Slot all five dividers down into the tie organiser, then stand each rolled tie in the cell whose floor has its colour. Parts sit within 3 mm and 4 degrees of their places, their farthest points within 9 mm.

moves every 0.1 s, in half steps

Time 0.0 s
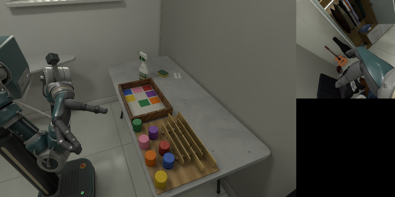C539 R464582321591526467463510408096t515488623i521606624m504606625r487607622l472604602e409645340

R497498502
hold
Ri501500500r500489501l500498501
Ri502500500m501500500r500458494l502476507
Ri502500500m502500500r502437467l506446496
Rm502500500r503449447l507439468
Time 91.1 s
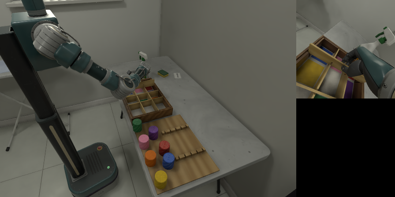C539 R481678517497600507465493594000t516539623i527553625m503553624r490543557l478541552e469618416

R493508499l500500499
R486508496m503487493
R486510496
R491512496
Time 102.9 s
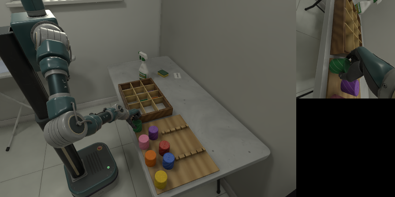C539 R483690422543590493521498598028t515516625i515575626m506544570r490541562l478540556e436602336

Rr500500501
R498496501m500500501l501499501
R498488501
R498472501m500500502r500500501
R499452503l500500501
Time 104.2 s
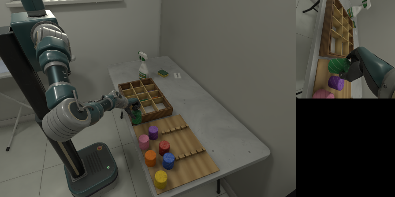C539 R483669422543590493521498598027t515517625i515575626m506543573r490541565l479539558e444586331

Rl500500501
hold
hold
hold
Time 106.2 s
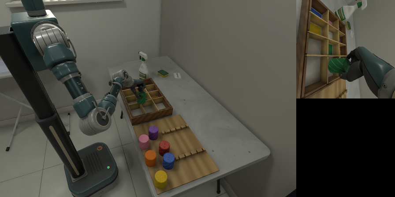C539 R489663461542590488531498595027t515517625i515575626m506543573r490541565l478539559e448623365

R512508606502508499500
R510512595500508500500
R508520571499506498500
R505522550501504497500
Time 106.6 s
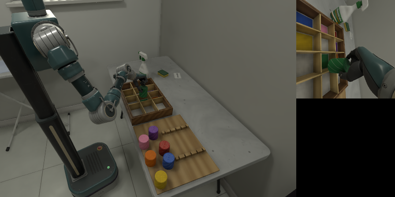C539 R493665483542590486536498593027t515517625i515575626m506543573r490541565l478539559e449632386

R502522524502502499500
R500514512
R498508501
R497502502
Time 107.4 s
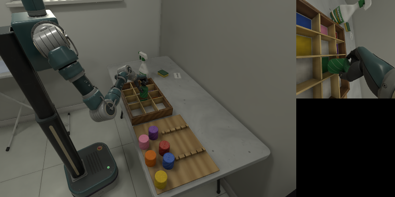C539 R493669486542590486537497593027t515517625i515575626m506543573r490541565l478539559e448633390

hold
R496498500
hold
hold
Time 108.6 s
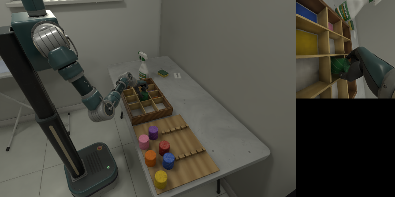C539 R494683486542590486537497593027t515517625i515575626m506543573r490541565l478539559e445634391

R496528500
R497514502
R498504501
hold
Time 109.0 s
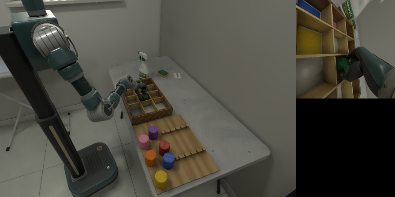C539 R493687487542590486537497593027t515517625i515575626m506543573r490541565l478539559e444635391

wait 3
Rt500499500i500501500r500500501
R497498499t500496500i500506500m500500501
Rt500493500i500508500
R497500499i500507500m500500501
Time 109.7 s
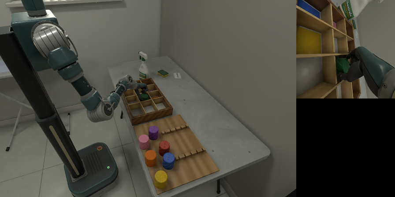C539 R493687486542590486537497593033t515514625i515580626m506543574r490541565l478539559e444635391

hold
hold
hold
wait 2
R498488501
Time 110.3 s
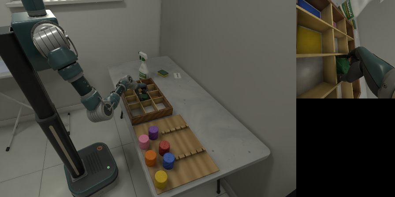C539 R493687486542590486537497593038t515510625i515584626m506543574r490541566l478539559e444635391

R497474499
R498454497
R500442491499502498500
R504440470499506498500
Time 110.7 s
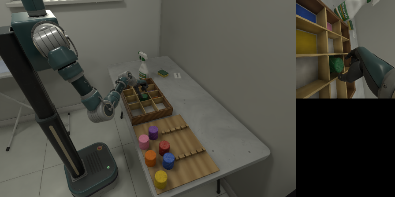C539 R494678485542590486538497592038t515510625i515584626m506543574r490541566l478539559e446634389

R508450445499512498500
R514466419500518500500
R516480403499520498500
R520490394497522499500e492474422
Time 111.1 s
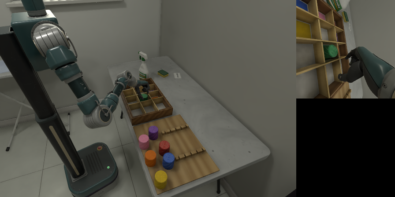C539 R497671468541589481549497587038t515510625i515584626m506543574r490541566l478539559e445631378

R519494392497522499500e492470422
R520496394499522498500e489466424
R519498392499522498500
R519498392497522499500
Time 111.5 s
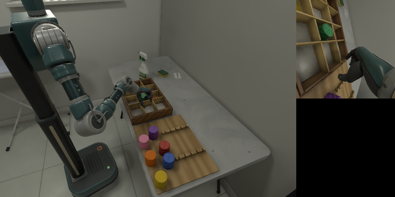C539 R501671446537589474561497579038t515510625i515584626m506543574r490541566l478539559e442625363

R519500392497522499500
R519502392498522497500
R519504392498522497500
R519506395497522499500
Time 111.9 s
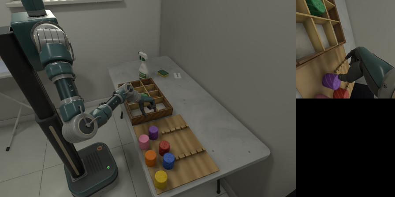C539 R505672424534588468572497569038t515510625i515584626m506543574r490541566l478539559e438616349

R518508402497520499500
R514518419497516499500
R511528439499512498500
R505530465499508498500e492494491
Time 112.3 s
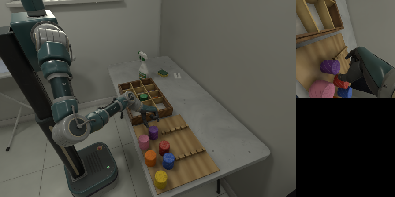C539 R508676409531588464579497561038t515510625i515584626m506543574r490541566l478539559e435610342

R501526486
R497516499
hold
hold
hold
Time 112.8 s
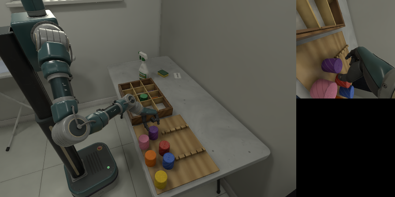C539 R508679408531588463580497560038t515510625i515584626m506543574r490541566l478539559e435610342

R498506501t500494500i500505500
R497514502499500503500
R497524502
R497528502
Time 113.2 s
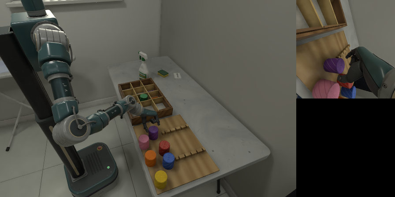C539 R508682408529588463580499560046t515505625i515588626m506543574r490541566l478539559e434612343

R497532502
R497530502
R498528501
R498522501
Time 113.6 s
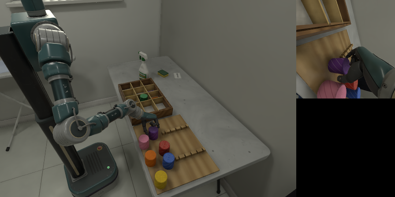C539 R508688408529588463580499560047t515504625i515588626m506543574r490541566l478539559e433615345

R498512501
hold
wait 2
R498500501t500504500i500497500
Rt500509500i500491500
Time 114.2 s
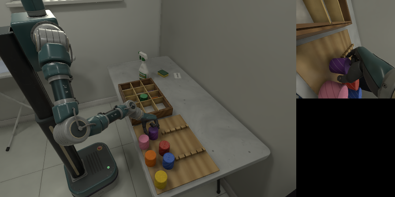C539 R508689408530588463580498560044t515506625i515587626m506543574r490541566l478539559e432616346

Rt500510500i500490500
R498500501t500505500i500496500
Ri501498500m500500499r500500499
Rt500501500m500500498r500500498l501500499
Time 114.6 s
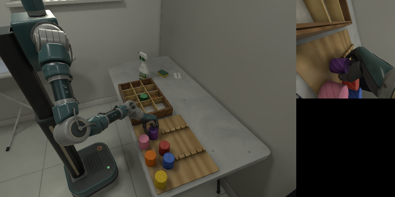C539 R508690408530588463580498560035t515512625i515581626m506543574r490541565l478539559e432616346

Rm500500497l501500498
Rt500502499i500497499r500500498
hold
Rt500503500i500497500m500500499l500500499
Rt500503500i500497500
hold
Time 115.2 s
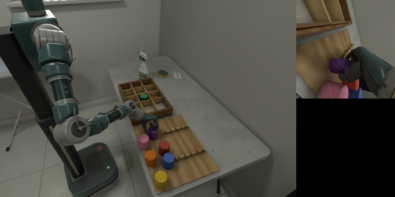C539 R508690408530588463580498560032t515514624i515578625m506543570r491541563l479539557e432616346

Rt500503500i500497500
R497498499
R497492499t500503500i500497500
R498480501
R498462501t500503500i500497500
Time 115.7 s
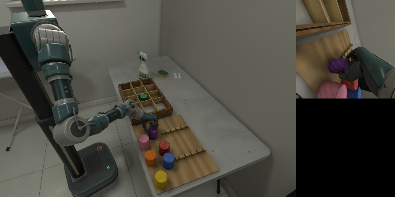C539 R508687408530588463580499560030t516515624i515577625m506543570r491541563l479539557e432615346

R498442501
R498424501i500497500
R498418501t499504500i500497500
R498432501t499503500
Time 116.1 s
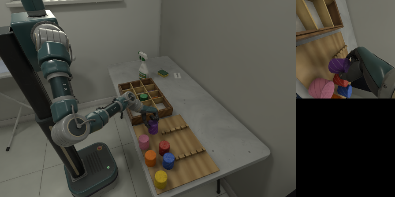C539 R508673408530588463580498560028t515516625i515576626m506543570r491541563l479539557e435609341

R498454501
R498478501m500500501l500500501
Rr499500501e507490496
hold
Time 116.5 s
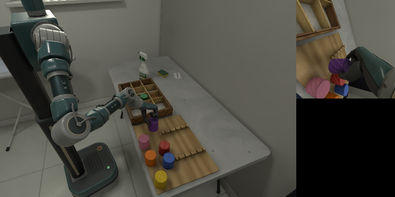C539 R508669408530588463580499560028t515517625i515576626m506543571r490541563l479539557e437606339

Rm500500501
R498498501r500500501l500500501
Rm500500501
Rm500500501
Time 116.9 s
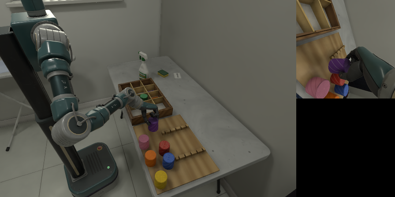C539 R508669408529588463580499560028t515517625i515576626m506543572r490540564l478539558e438605339

hold
hold
R498494504
R498488508r500500501
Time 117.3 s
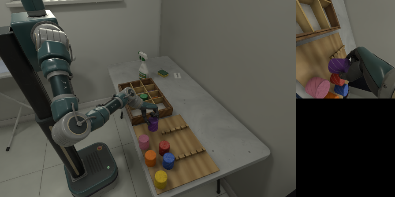C539 R508668408530588463580499560028t515517625i515576626m506543573r490541564l478539558e438605339

R498480524500498500500
R498476540500494500500
R496476566500490500500
R496480587500488500500
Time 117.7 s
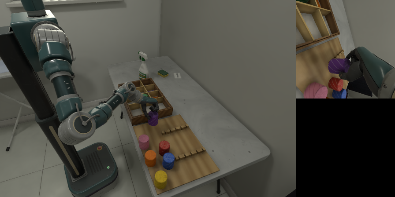C539 R508664417531588464577499564028t515517625i515576626m506543573r490540565l478539559e440608343

R496484606500486500500
R495488613500484500500
R494492616502482499500
R494494616502482499500
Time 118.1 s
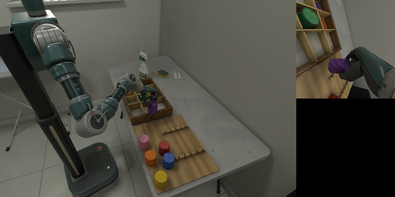C539 R508662440535588468569498572028t515517625i515576626m506543573r490540565l478539559e445620358

R494496616502482499500
R494496616500482500500
R493498614500482500500
R494498616502482499500e527520588
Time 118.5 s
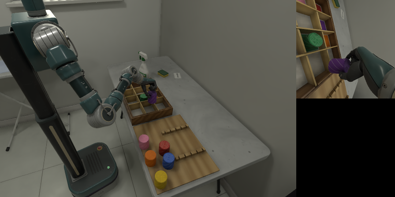C539 R507662463539588473560499580028t515517625i515576626m506543573r490540565l478539559e450628376

R494500616502484499500e524514587
R496500615502484499500
R495502613500482500500
R494502611502482499500
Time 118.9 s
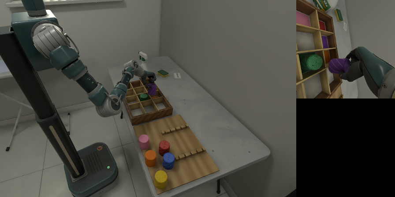C539 R507662486542588477550498587028t515517625i515576626m506543573r490540565l478539559e454630395

R495504609502484499500
R495506604502484499500
R495510593500486500500
R495514581500488500500
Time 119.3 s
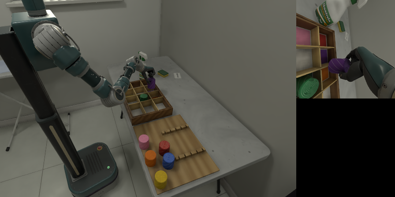C539 R507664507544588482541498591028t515517625i515576626m506543573r490540565l478539559e456629412

R496518562502490499500
R495520544
R494520522502496499500
R497514511
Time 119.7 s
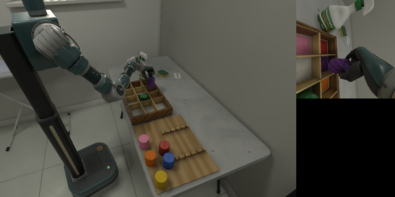C539 R507668515545588484538498593028t515517625i515576626m506543573r490540565l478539559e456628420

hold
hold
R497498499500500500500
hold
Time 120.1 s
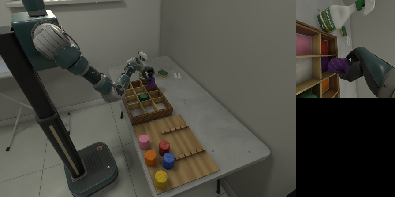C539 R507669515545588485537497593028t515517625i515576626m506543573r490540565l478539559e455628420

hold
hold
R497512499
R496526500
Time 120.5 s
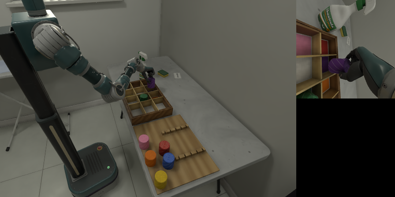C539 R507671515545588484537497593028t515517625i515576626m506543573r490540565l478539559e455629420

R496546500
R497556502
R496564500
R497560502
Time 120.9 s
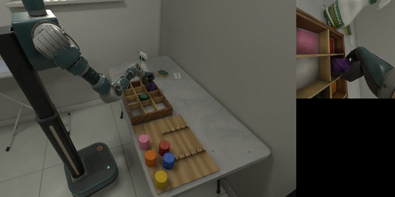C539 R506682515545588484537498593028t515517625i515576626m506543573r490540565l478539559e453630421

R497546502
R498530501
R497514499
hold
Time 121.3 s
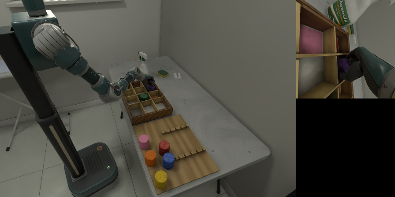C539 R507688515545588484537497593028t515517625i515576626m506543573r490540565l478539559e451631422

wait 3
Rt500501500i500499500m500500501
Rt500498500i500503500l501500501
R497498499t500494500i500507500m500500501r500500501
Rt500494500i500507500m500500501
Rt500495500i500505500
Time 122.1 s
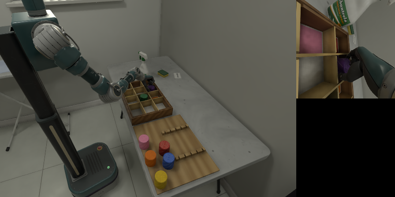C539 R507688515545588485537497593035t515512625i515582626m506543574r490540566l479539559e451631422

hold
hold
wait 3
R498486501
R497472499
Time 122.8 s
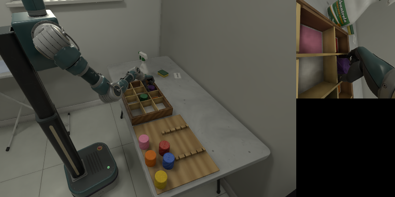C539 R507686515545588485537497593039t515510625i515584626m506543574r490541566l479539559e451631422

R497450495e517494486
R496438484500502500500e518494476
R495438459500506500500e515500457
R491450432500510500500
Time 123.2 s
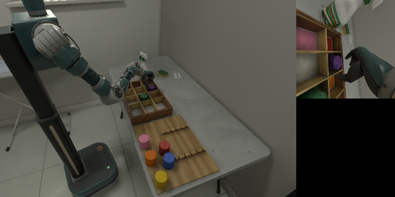C539 R506675509544588484539497592039t515510625i515584626m506543574r490541566l479539559e454630416

R489466407498512501500
R489476396498514501500
R489488387498514501500
R488492385500516500500
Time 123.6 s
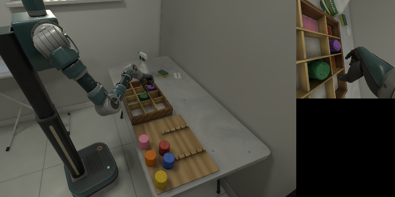C539 R504671488542588480548498588039t515510625i515584626m506543574r490541566l479539559e452632399

R487494383500516500500
R486496382500516500500
R488496381498516501500
R488498381498516501500e480470399
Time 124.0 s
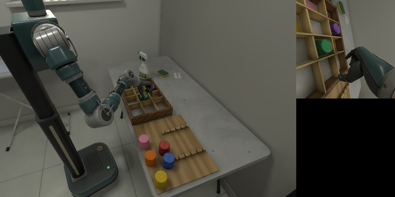C539 R501670464539589475557497582039t515510625i515584626m506543574r490541566l479539559e447630378

R488498382498516501500e480462399
R488500381500516500500e478456400
R488500381500516500500
R486500382500516500500
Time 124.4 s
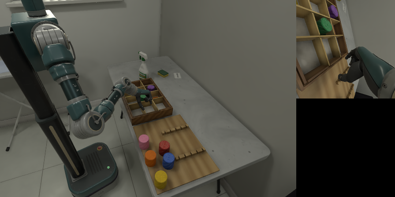C539 R499670439536589472566497575039t515510625i515584626m506543574r490541566l479539559e442622358

R487502383498516501500
R487504383498516501500
R488504382497516499500
R489504384499516498500
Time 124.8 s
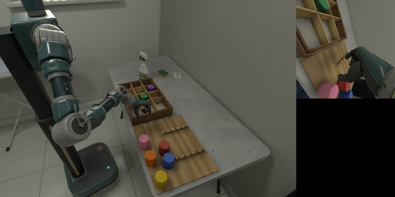C539 R497671415533589468573498568039t515510625i515584626m506543574r490541566l479539559e437608341

R489508391500514500500
R489512400500512500500e488420450
R490518414498512501500e486438464
R492524429498510501500e484460477
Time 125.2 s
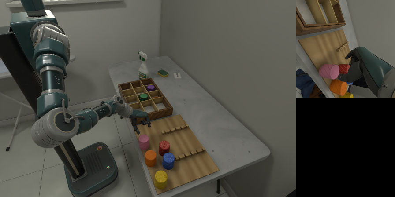C539 R495674396529589465579498561039t515510625i515584626m506543574r490541566l479539559e433593331

R493528456e482488489
R495528480499502498500e486508499
R498518497
hold
